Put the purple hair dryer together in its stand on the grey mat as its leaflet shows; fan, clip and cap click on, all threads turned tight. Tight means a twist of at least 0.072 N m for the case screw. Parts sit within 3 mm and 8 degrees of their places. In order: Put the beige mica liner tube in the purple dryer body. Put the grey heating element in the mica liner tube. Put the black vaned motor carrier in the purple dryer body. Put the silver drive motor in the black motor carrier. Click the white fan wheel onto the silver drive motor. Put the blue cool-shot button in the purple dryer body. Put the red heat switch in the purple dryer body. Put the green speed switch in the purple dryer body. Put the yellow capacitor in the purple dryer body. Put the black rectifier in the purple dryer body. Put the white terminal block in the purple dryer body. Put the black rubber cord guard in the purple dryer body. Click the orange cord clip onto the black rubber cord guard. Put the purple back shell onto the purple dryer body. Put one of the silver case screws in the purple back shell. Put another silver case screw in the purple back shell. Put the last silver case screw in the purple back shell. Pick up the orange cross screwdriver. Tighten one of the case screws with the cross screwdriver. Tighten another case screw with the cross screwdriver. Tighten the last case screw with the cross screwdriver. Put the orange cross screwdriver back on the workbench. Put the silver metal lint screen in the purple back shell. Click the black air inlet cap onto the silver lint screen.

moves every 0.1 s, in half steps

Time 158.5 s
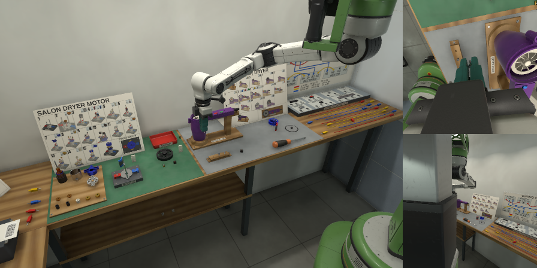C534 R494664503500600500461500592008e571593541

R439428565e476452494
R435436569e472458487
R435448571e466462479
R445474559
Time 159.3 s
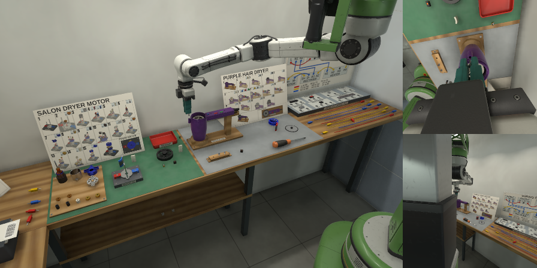C534 R477654521500600500461500592008e561584535

hold
hold
hold
R500510498
R502520498
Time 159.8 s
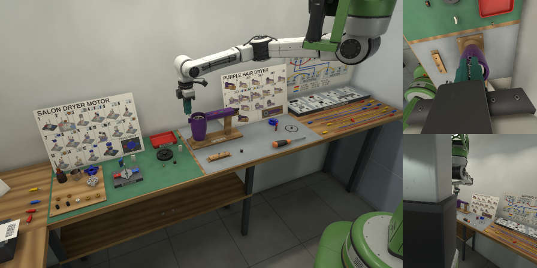C534 R477654521500600500461500592008e561585535

R502524498
R500522500
R500520500
R500518500
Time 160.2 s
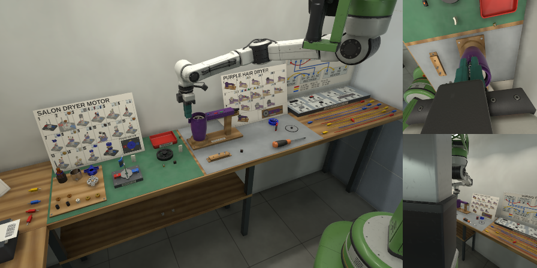C534 R477659521500600500461500592008e561588534

R500510500
hold
hold
R502500500500502500510
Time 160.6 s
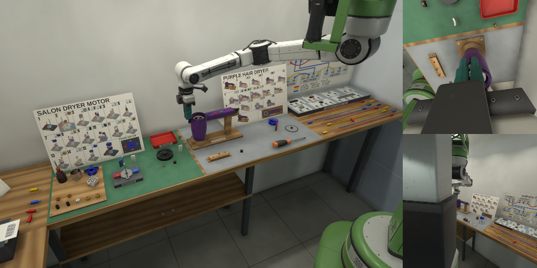C534 R477661521500600500461500592008e561588533

R502500500500502500506
hold
hold
hold
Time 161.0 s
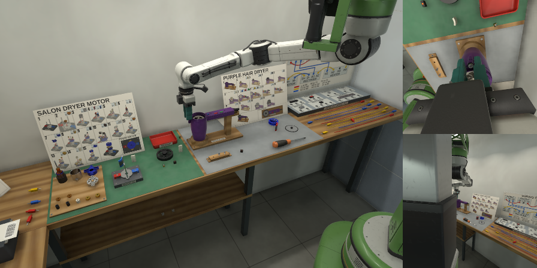C534 R477661521500600500462500593015e561589533

hold
hold
R500488500
R504476498
R518468488e510482520
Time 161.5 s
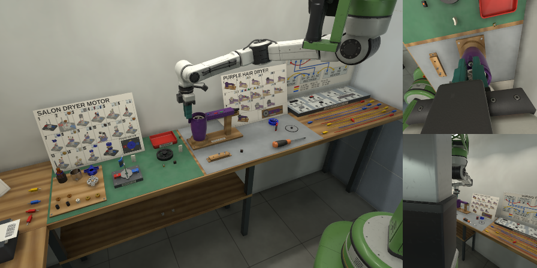C534 R477658521500600500462500593014e562587534

R535472473500500500508e525482532
R559484457e539492541
R575498445
R583516440
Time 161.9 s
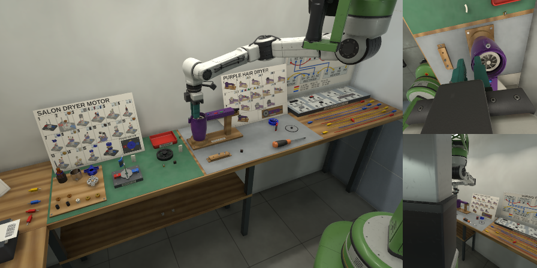C534 R488655513499600500462499593022e569586542

R581532442
R575546445e536534517
R569558449e530538509
R561570455e526546501
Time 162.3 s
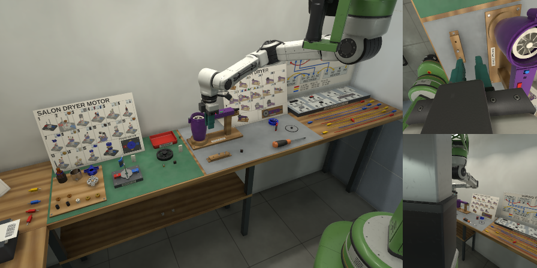C534 R504664501499600500462499593022e577593546

R551582463e522552494
R537590471e516552488
R526590481
R516576490
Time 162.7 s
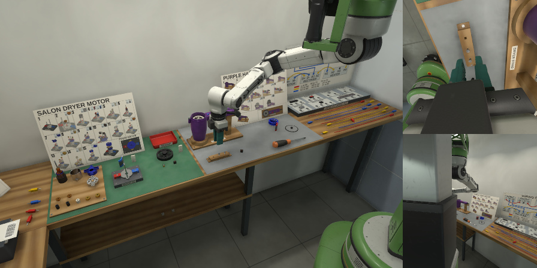C534 R513682495500600500462500593022e581604544

R508554496
R502528498
hold
hold
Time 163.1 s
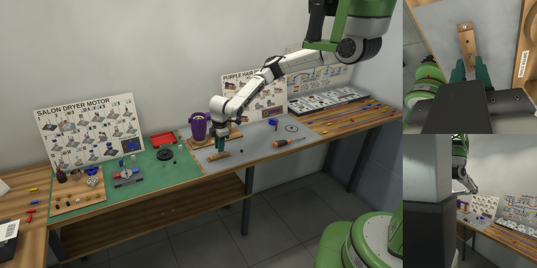C534 R514690494500600500462500593022e582609542

hold
R500516502500498500500
R498532502
R500534500
R500524500
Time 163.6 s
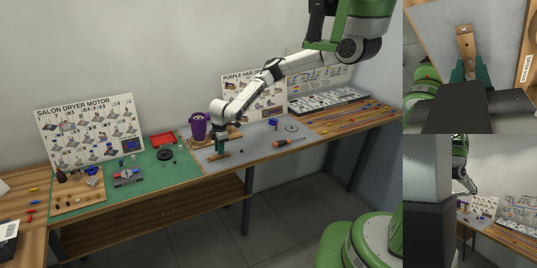C534 R513695495500600500461500592022e582611540

R500512500
hold
hold
R500498500500500500478
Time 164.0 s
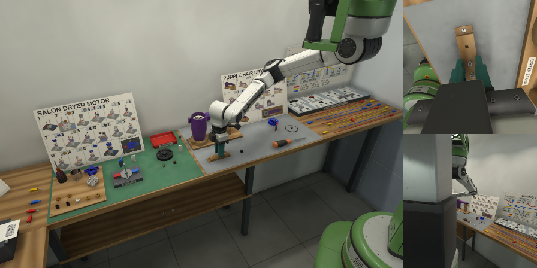C534 R513696495500600500461500592022e582612540

hold
hold
hold
hold
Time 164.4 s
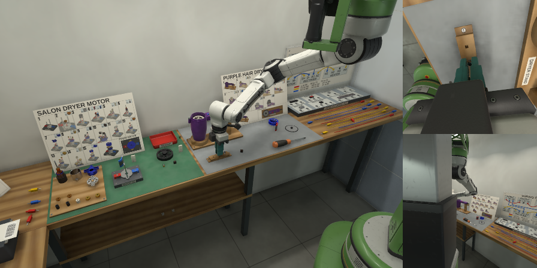C534 R513696495500600500461500592008e582612540

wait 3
R500486500e496488506
R500474500
R500474500
R500478500
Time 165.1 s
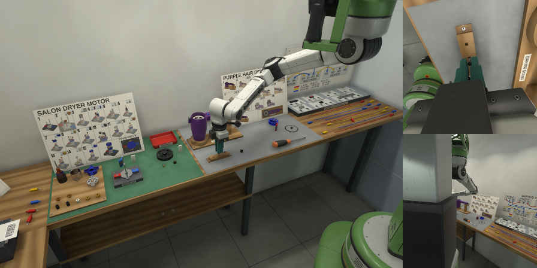C534 R513693495500600500461500592008e581609541

R500464506
R496442518
R493424536e507452530
R489414552e509442534
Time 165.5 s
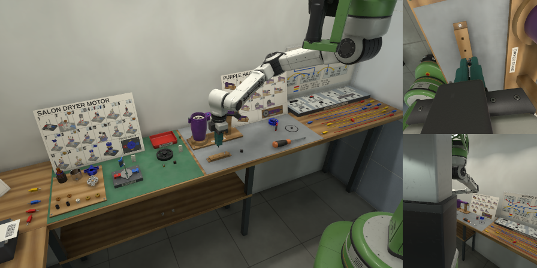C534 R512682499500600500461500592008e582603545

R487414564e513442534
R487418570
R486422576
R484424580
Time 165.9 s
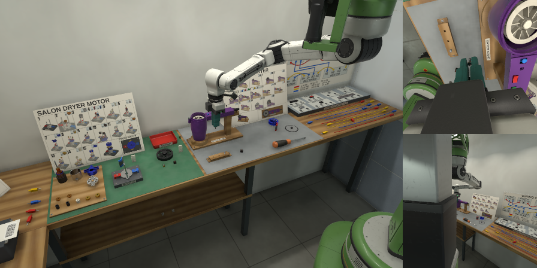C534 R510664513500600500461500592008e585592552

R484432584
R484440582
R485464568e506468510
R489488548
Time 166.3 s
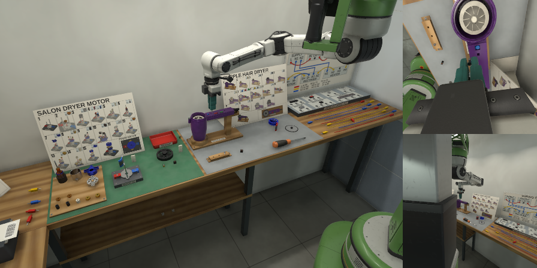C534 R506652530500600500461500592008e588584555

R495506526
R500512508
hold
R500502500
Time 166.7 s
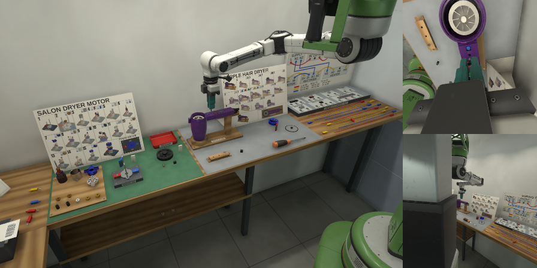C534 R506654533500600500461500592008e588584555

hold
hold
hold
R500510498
R500520498
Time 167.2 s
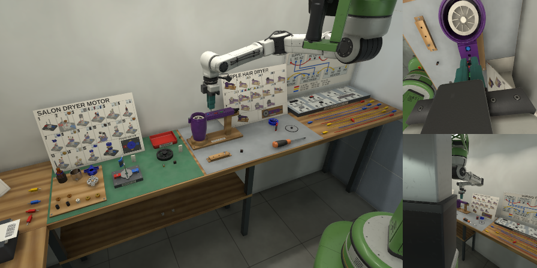C534 R505654533500600500461500592008e588585555

R500524498
R500522498
R500520500
R500518500
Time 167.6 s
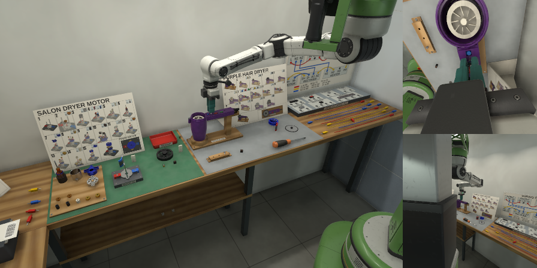C534 R505659533500600500461500592008e588588554

hold
hold
hold
R502500500498500500510
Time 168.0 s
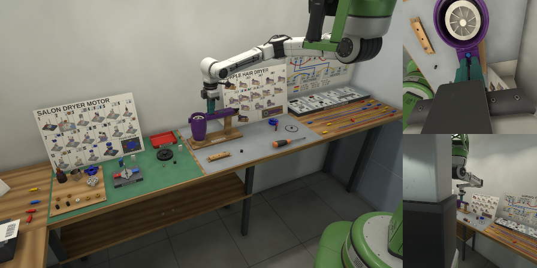C534 R505661533500600500461500592008e588588554

R502500500498500500506
hold
hold
hold
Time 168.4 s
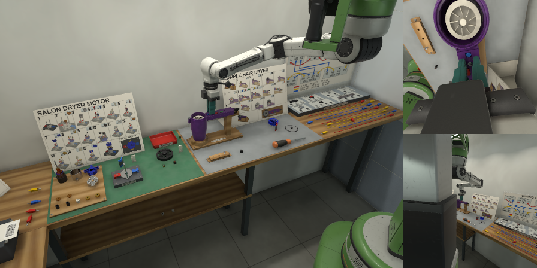C534 R505661533500600499461500592014e588589554

hold
R500492500
R500482500
R504476488
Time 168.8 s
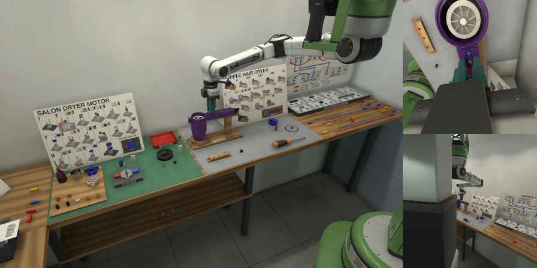C534 R506659533500600499461500592014e588588555

R513478468e500486504
R523494444500500500508e500496502
R532516423e502514498
R538538413e500532492
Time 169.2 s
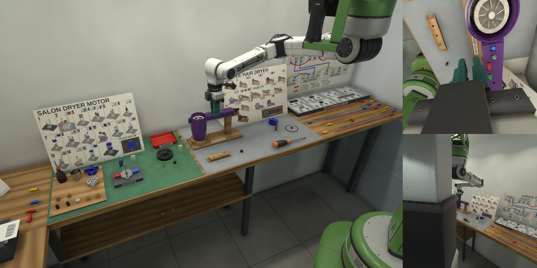C534 R511659520500600500461500592019e589588555

R536548413e498538488
R534560419
R531570427
R527580439
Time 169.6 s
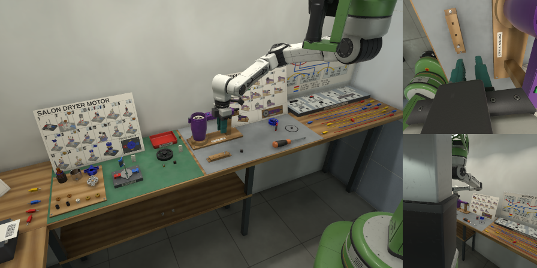C534 R518673504500600500461500592022e588597552

R521588452
R515582466e496544476
R510566482
R504542494
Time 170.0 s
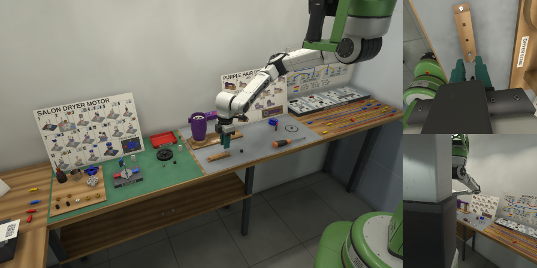C534 R520688498500600500462500592022e588607547

hold
R500502498
hold
hold
R498516500
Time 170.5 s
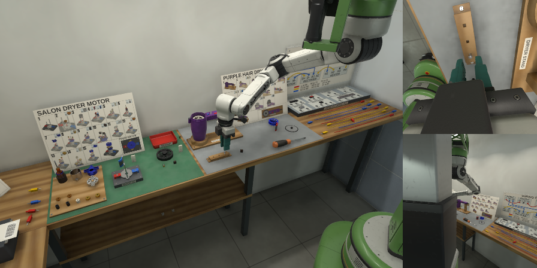C534 R520690497500600499461500592022e588608546

R498532502
R500534500
R500524500
R500514500
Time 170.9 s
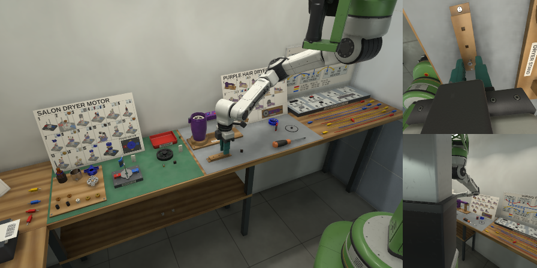C534 R520696497500600499462501592022e588611544

R500504500
hold
R500498500502502500478
hold
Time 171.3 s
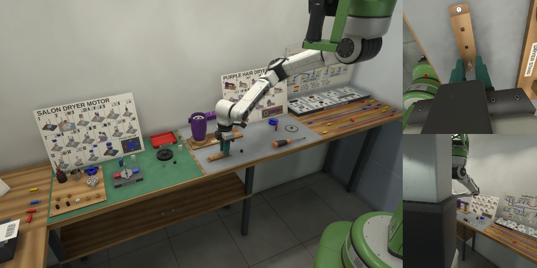C534 R520696497500600500462500593022e588612544

R500500500500500500500
hold
hold
hold
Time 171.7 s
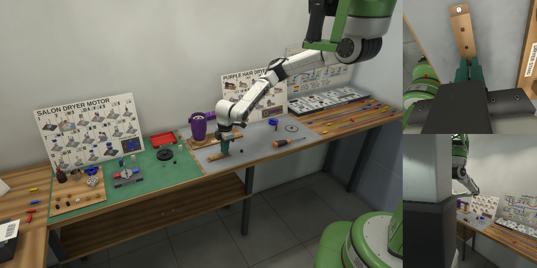C534 R520697497500600500462500593008e588612544

hold
hold
R500484500
R500472500
R500474500
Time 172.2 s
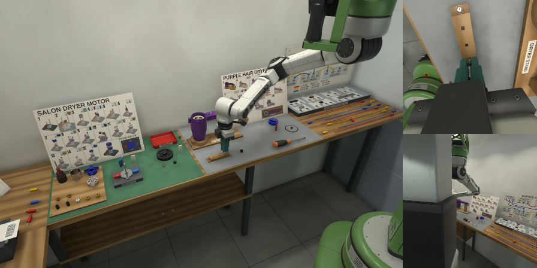C534 R520693498500600500462500592008e588611545

R500478500
R502462508e498474514
R502440520
R503422542
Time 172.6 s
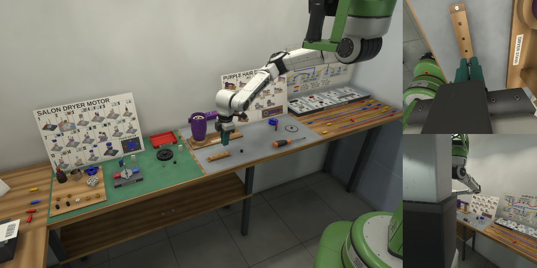C534 R520684500500600500462500592008e588606548

R505414560
R505414574
R506418578500500498500e531438537
R506424584e533438533
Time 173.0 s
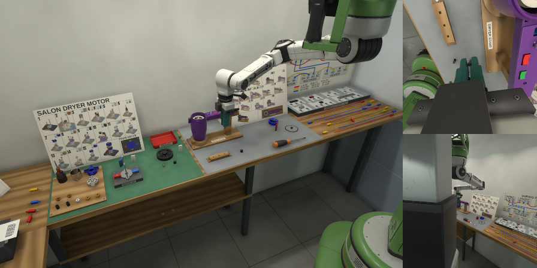C534 R521666516500600500462500592008e595594556

R506428588
R506434592
R506442590
R504464576
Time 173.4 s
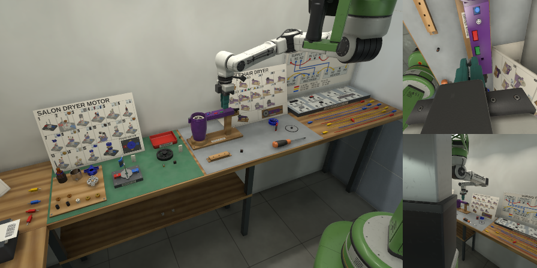C534 R522653535500600500462500592008e603584561

R503488554
R503506528
R500512510
hold
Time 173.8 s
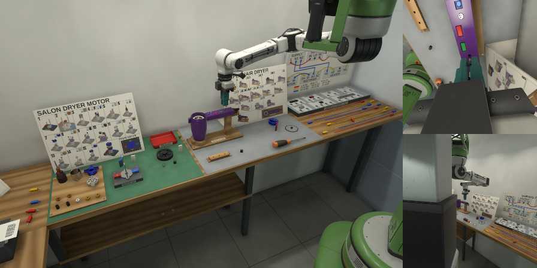C534 R523654540500600500462500592008e605584562

hold
hold
R502510498e498498500
R502520498
R502524498
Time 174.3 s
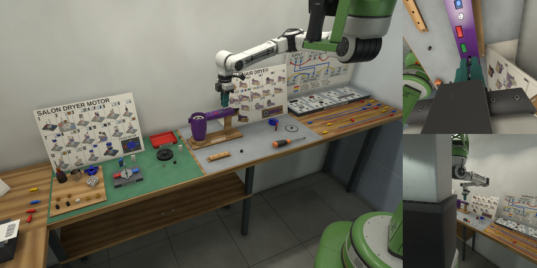C534 R523656540500600500462500593008e605584562

R500522500
R500520500
R500518500
hold
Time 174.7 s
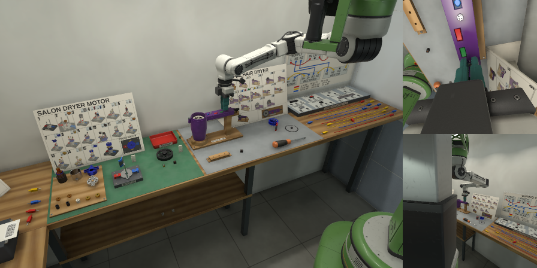C534 R523660540500600500462500593008e605587561

R502504500
hold
hold
R502500500500500500510
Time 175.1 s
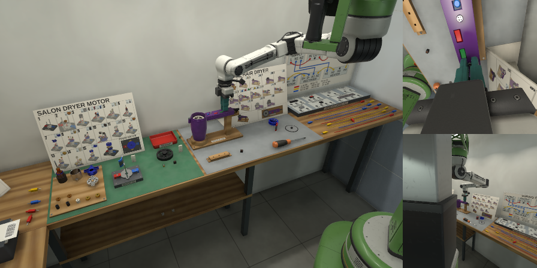C534 R523661540500600500462500592008e605587561

R502500500500500500506
hold
hold
hold
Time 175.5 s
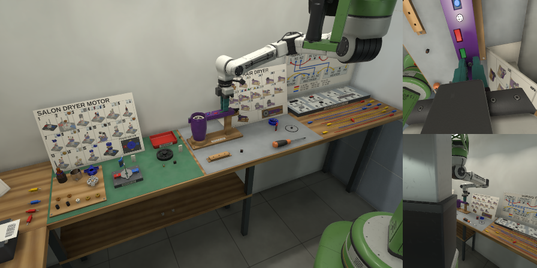C534 R523661540500600500462500593014e605587561

hold
R500492500
R500482500
R510468504500510500500
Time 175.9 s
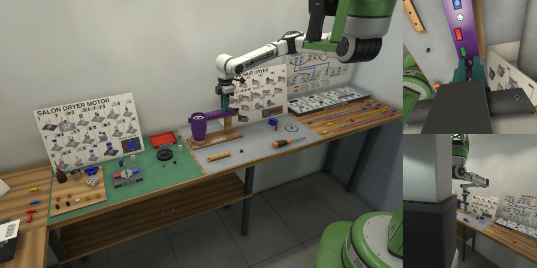C534 R523659540500600500463500593014e605586562

R528454509500526500500
R542452515500536500530e544476515
R544462517500538500500e546480513
R534478513500528498500
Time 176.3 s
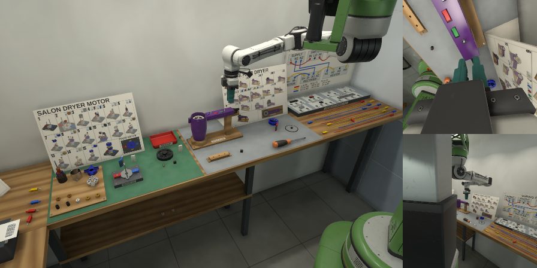C534 R531650543500600500486500599017e613582564

hold
R502498502
R500500500500500500500
hold
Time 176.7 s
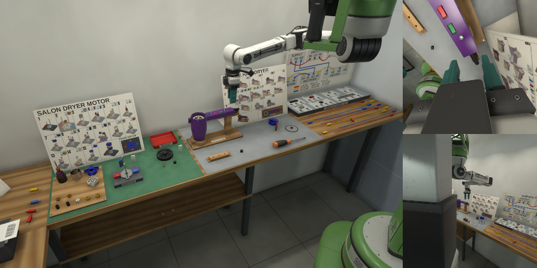C534 R532650544500600500489500599044e615582565

hold
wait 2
B504503502
B509507505
B514511508
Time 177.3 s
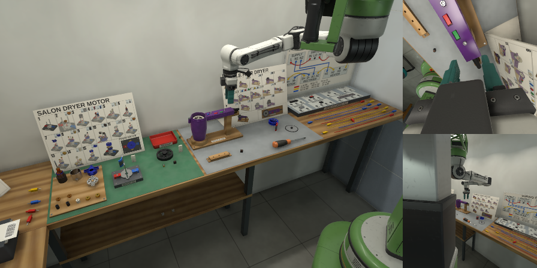C534 R527650542500600500488500599044e612582564

B518514511
B522518513
B526521515
B529523517
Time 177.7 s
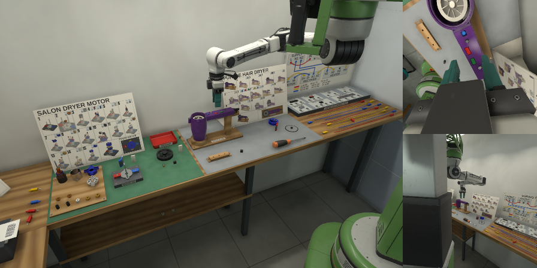C534 R510650533500600500484500599044e594582559

B532526519
B534528520
B536530521
B537531522
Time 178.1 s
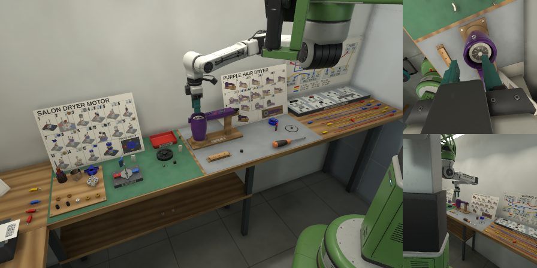C534 R484650518500600500478500597044e567582550

B538531522
B538530522
B537530521
B535529521
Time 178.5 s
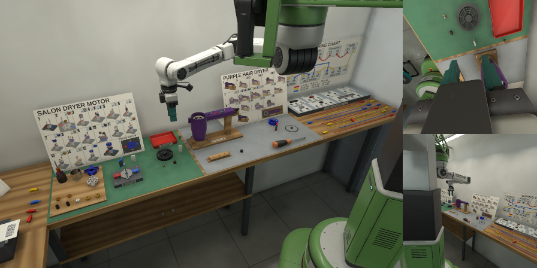C534 R457650501500600500471500596044e538582538

B533527520
B531525518
B529523516
B525520515
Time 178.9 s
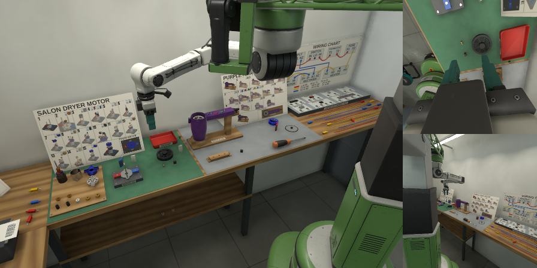C534 R437650485500600500466500594044e515582526

B521517512
B517514509
B512510507
B507506505
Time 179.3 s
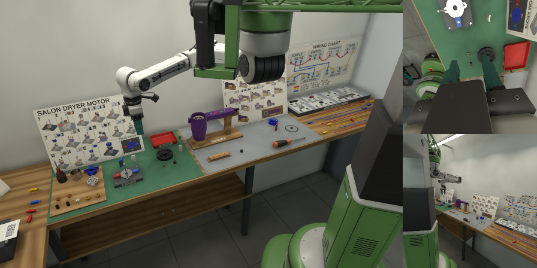C534 R427650477500600500464500593044e502582519

hold
hold
hold
hold
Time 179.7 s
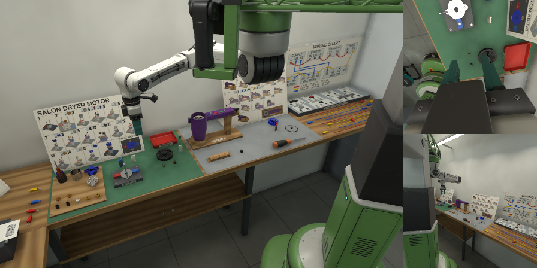C534 R427650477500600500463500593044e501582519

R528496505502500498500
R560496513502500494500
R588502520502500492500
R602512522504500492500e577494526
